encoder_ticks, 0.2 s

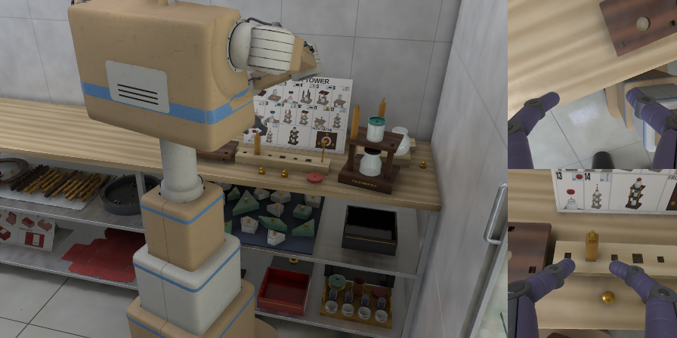R joints 73 -3 -118 91 -47 -62 -113, 419 2 154, 68 19 -71, 26 -96 0, 36, tips 0 -27 145, 0 26 146. L joints 107 56 -117 128 -71 -7 -115, 323 332 257, 11 -1 -99, -8 -100 0, 73, tips 0 45 146, 0 -44 147. Torso joints 645. Base. Camera -851 -753 838, 75 44 -49, 51 -86 0
2873,2014,710,3087,1516,1345,767,36,0,-27,145,0,26,146,3262,2682,715,3507,1242,1968,744,73,0,45,146,0,-44,147,645,0,0,2048

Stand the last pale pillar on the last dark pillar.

2880,1993,663,3026,1594,1391,730,29,0,-21,144,0,16,144,3262,2683,714,3507,1242,1968,743,74,0,45,146,0,-45,147,645,0,0,2048
